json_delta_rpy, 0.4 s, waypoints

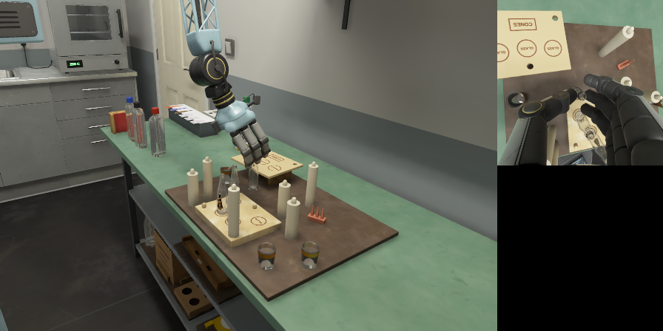R 616 -306 159, 30 -34 -89, -47 -87 17, 11, tips 0 -18 175, 30 14 177, 0 17 178, -30 12 177. Base. Camera -187 -835 550, 76 51 -40, 57 -82 2

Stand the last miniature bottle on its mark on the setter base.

{"arm": {"position": {"x": -83.7, "y": -68.8, "z": 24.4}, "rotation": {"roll": 0.0, "pitch": 0.2, "yaw": -3.6}, "grip": 0.00, "thumb": {"thumb_x": 0.0, "thumb_y": 3.0, "thumb_z": -1.3}, "index": {"index_x": 0.0, "index_y": 0.3, "index_z": 0.0}, "middle": {"middle_x": 0.0, "middle_y": -3.8, "middle_z": -1.4}, "ring": {"ring_x": 0.0, "ring_y": -0.1, "ring_z": 0.0}}}
